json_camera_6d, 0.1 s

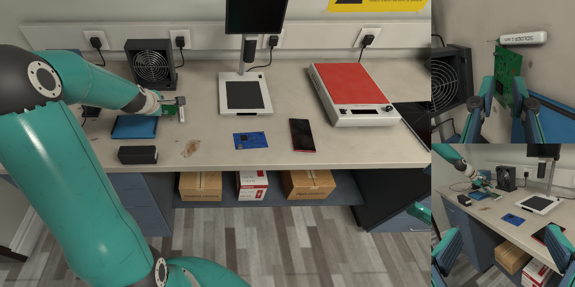R 364 75 402, -73 -49 48, 69 -57 45, 96. L -179 -125 762, 10 -7 99, 1 100 7, 24. Camera 592, 0 -62 -78
{"right": {"position": [0.364, 0.075, 0.402], "rotation": [-0.055, -0.655, -0.754, 0.686, -0.574, 0.448], "gripper": 0.096}, "left": {"position": [-0.179, -0.125, 0.762], "rotation": [0.995, -0.001, -0.097, 0.009, 0.997, 0.074], "gripper": 0.024}}

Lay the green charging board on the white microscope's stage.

{"right": {"position": [0.364, 0.075, 0.402], "rotation": [-0.055, -0.654, -0.754, 0.686, -0.574, 0.448], "gripper": 0.096}, "left": {"position": [-0.180, -0.119, 0.762], "rotation": [0.999, 0.026, -0.044, -0.017, 0.981, 0.195], "gripper": 0.024}}
